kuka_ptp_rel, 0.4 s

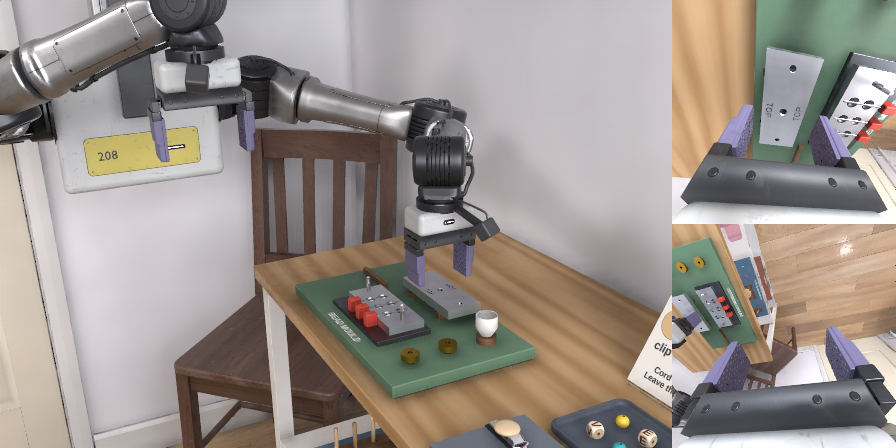R joints 100 2 -72 59 -90 111 -121, 592 25 324, 0 0 -100, 0 -100 0, 94. L joints 68 53 -66 90 77 -96 34, 563 368 77, 0 0 -100, 3 -100 0, 70. Torso joints 324. Camera 1488 -138 527, -89 33 -33, 36 93 -5

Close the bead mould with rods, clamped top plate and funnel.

L: PTP_REL {A1 -0.28, A2 0.10, A3 -0.23, A4 -0.20, A5 -0.12, A6 0.49, A7 -0.03}
